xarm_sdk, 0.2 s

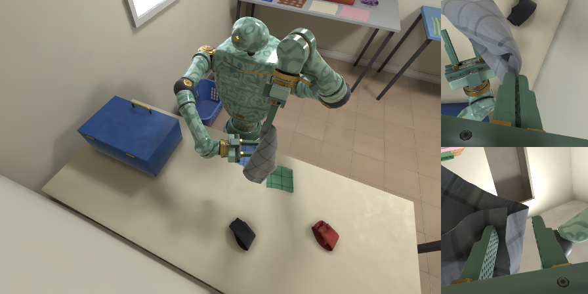R 513 195 282, -42 91 -1, -91 -42 0, 40. L 552 209 491, 40 -1 -92, 92 6 40, 2. Base. Camera 990 243 960, -51 -23 -83, -42 91 1
right.set_servo_cartesian([513.5, 195.5, 282.3, -157.8, 89.4, -43.1])
right.set_gripper_position(306)
left.set_servo_cartesian([552.4, 208.9, 490.7, 156.5, 2.0, 92.9])
left.set_gripper_position(16)
base.move(0.0, 0.0, 0.0)

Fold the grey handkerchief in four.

right.set_servo_cartesian([509.9, 201.6, 281.7, -155.0, 89.4, -40.3])
left.set_servo_cartesian([552.3, 208.6, 490.8, 156.5, 2.0, 92.9])
left.set_gripper_position(0)
